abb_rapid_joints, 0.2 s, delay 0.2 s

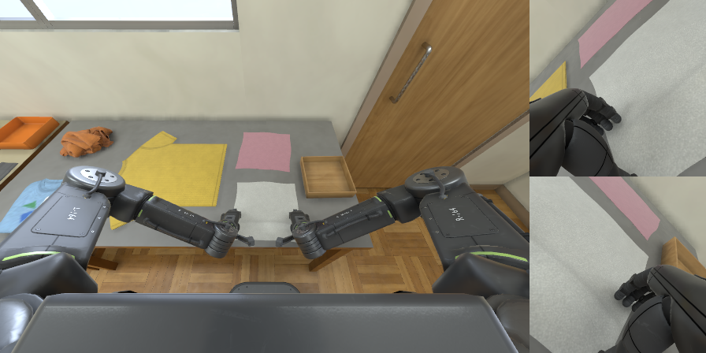R joints 67 34 -127 122 5 -79 119, 355 -105 798, 1 0 -100, 100 0 1, 63, tips 12 1 105, 18 77 105, 4 77 105, -11 78 103, -22 77 91. L joints 67 34 -127 122 6 -78 119, 357 103 799, 1 0 -100, -100 0 -1, 64, tips 12 -1 105, 18 -78 105, 3 -78 105, -10 -77 102, -23 -76 91. Torso joints 786. Base. Head 0 54. Camera 126 0 1446, 58 0 -82, 0 -100 0
T_ROB_R: MoveAbsJ [66.8,34.2,-127.1,122.1,5.5,-78.6,119.0], vmax, fine, tool0;
T_ROB_R: g_MoveTo 63.3;
T_ROB_R: Set_thumb [12.4,1.3,104.5];
T_ROB_R: Set_index [17.6,77.3,105.5];
T_ROB_R: Set_middle [3.5,77.3,105.3];
T_ROB_R: Set_ring [-10.5,78.4,102.6];
T_ROB_R: Set_little [-22.5,76.9,90.9];
T_ROB_L: MoveAbsJ [66.8,34.1,-126.8,121.9,5.7,-78.4,118.8], vmax, fine, tool0;
T_ROB_L: g_MoveTo 64.2;
T_ROB_L: Set_thumb [12.2,-0.9,104.8];
T_ROB_L: Set_index [18.0,-77.7,105.5];
T_ROB_L: Set_middle [2.9,-77.7,105.3];
T_ROB_L: Set_ring [-10.5,-77.4,102.5];
T_ROB_L: Set_little [-22.5,-76.0,91.3];
Set_torso [785.8];
Set_base [0.0,0.0,0.0];
Set_head [0.0,54.5];

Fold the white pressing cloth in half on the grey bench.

T_ROB_R: MoveAbsJ [65.6,33.8,-127.2,120.4,4.7,-77.8,119.3], vmax, fine, tool0;
T_ROB_R: g_MoveTo 63.6;
T_ROB_R: Set_thumb [12.5,1.3,104.5];
T_ROB_R: Set_index [17.6,77.5,105.4];
T_ROB_R: Set_middle [3.6,77.5,105.3];
T_ROB_R: Set_ring [-10.5,78.6,102.6];
T_ROB_R: Set_little [-23.0,79.3,89.9];
T_ROB_L: MoveAbsJ [65.5,33.6,-126.9,120.0,4.8,-77.6,119.1], vmax, fine, tool0;
T_ROB_L: g_MoveTo 64.4;
T_ROB_L: Set_thumb [12.2,-0.8,104.8];
T_ROB_L: Set_index [17.9,-77.9,105.5];
T_ROB_L: Set_middle [3.0,-77.9,105.3];
T_ROB_L: Set_ring [-10.4,-77.7,102.5];
T_ROB_L: Set_little [-23.2,-78.9,89.8];
Set_base [0.0,-0.1,0.0];
